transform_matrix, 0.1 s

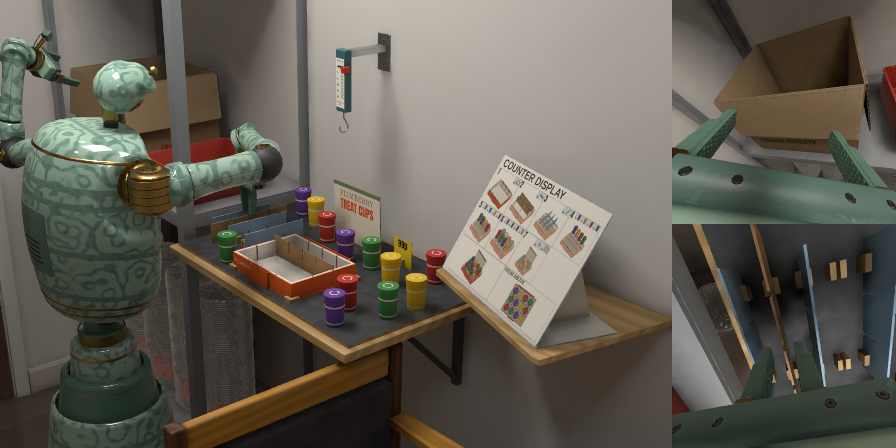R 483 44 84, 0 0 -100, 6 -100 0, 26. L 184 631 423, 82 41 -41, 16 -83 -53, 110. Base. Camera -747 -2234 1033, 52 77 -36, 83 -56 -1
right matrix: 0.998 0.064 -0.004 0.483 0.064 -0.998 0.000 0.044 -0.004 0.000 -1.000 0.084; gripper: 0.026
left matrix: 0.555 0.159 0.816 0.184 -0.366 -0.835 0.412 0.631 0.747 -0.527 -0.405 0.423; gripper: 0.110
base: 0.000 0.000 0.000

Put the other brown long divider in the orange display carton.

right matrix: 0.998 0.064 -0.003 0.483 0.064 -0.998 0.001 0.044 -0.003 -0.001 -1.000 0.051
left matrix: 0.555 0.159 0.816 0.185 -0.366 -0.835 0.412 0.631 0.747 -0.527 -0.405 0.423
